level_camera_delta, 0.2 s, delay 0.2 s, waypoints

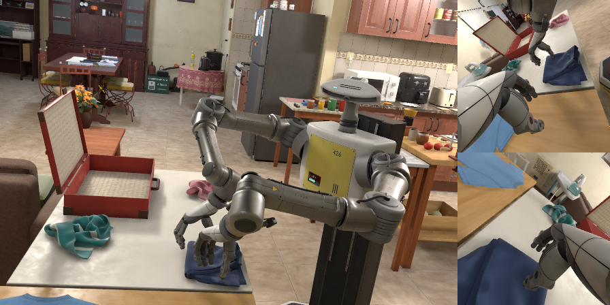R -30 696 1259, 7 100 0, -100 7 -6, 66, tips 12 10 134, 25 92 135, 7 92 135, -12 93 131. L 35 611 997, 0 100 0, 59 0 -80, 52, tips 13 -17 134, 25 -85 136, 6 -85 135, -12 -85 131. Base. Camera 762, 3 29 96, 99 -11 0

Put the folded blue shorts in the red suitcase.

R500510500500500500496t500503500i500499500m500499500r500499500 L500499501500500500499t499500500i500500500m500500500r500500500 B500500500
